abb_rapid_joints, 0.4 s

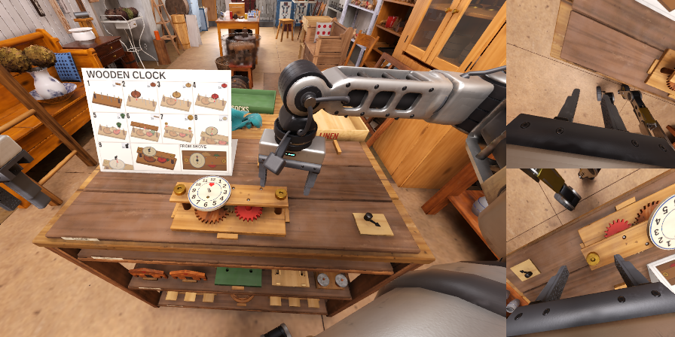R joints 85 58 -82 129 -90 94 108, 340 -200 145, 0 0 -100, 61 80 0, 84. L joints 94 54 -85 101 -86 98 -151, 449 257 189, 0 0 -100, -30 -95 0, 40. Torso joints 430. Base. Head -23 45. Camera 115 -31 466, 65 -27 -71, -39 -92 0
T_ROB_R: MoveAbsJ [85.0,58.0,-82.2,128.6,-90.1,94.4,107.7], vmax, fine, tool0;
T_ROB_R: g_MoveTo 84.0;
T_ROB_L: MoveAbsJ [94.0,54.1,-85.1,100.8,-86.1,97.7,-150.6], vmax, fine, tool0;
T_ROB_L: g_MoveTo 39.8;
Set_torso [430.0];
Set_base [0.0,0.0,0.0];
Set_head [-22.7,45.0];

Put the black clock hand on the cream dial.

T_ROB_R: MoveAbsJ [82.1,81.6,-80.2,136.7,-89.5,92.1,66.4], vmax, fine, tool0;
T_ROB_R: g_MoveTo 61.0;
T_ROB_L: MoveAbsJ [94.1,54.1,-85.1,100.8,-86.1,97.8,-150.5], vmax, fine, tool0;
Set_base [0.1,0.1,0.0];
Set_head [-22.6,45.0];
